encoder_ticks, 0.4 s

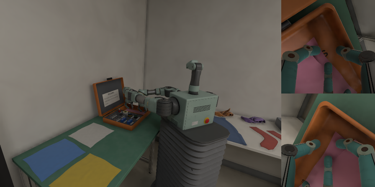R joints 90 -19 -104 42 -134 106 77, 601 93 32, 24 -27 -93, -63 69 -36, 36, tips 0 -26 146, 23 13 147, -23 13 147. L joints 87 17 -95 30 -96 81 -64, 732 200 32, 22 -27 -94, 60 -72 35, 36, tips 0 26 147, 22 -13 146, -23 -13 146. Torso joints 331. Base. Camera -601 676 622, 87 -39 -28, -40 -92 4
3069,1832,867,2529,525,3253,2920,36,0,-26,146,23,13,147,-23,13,147,3038,2244,964,2394,955,2965,1325,36,0,26,147,22,-13,146,-23,-13,146,331,0,0,2048

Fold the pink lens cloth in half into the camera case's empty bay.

3059,1814,848,2499,511,3246,2919,36,0,-26,146,23,13,147,-22,13,147,3015,2305,1002,2493,969,2887,1375,36,0,27,146,23,-13,147,-22,-13,146,331,0,0,2048
